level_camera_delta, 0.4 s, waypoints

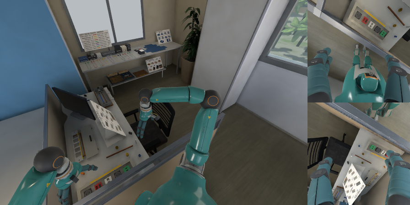R -59 618 485, -4 100 -1, -48 -3 -88, 126, tips 0 -75 146, 12 74 147, -12 74 147. L -320 606 176, 0 100 0, 48 0 88, 126, tips 0 75 145, 12 -74 147, -12 -74 147. Base. Camera 1815, -2 66 75, 100 3 0

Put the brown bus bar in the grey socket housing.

R520517554496494513500 L500500500
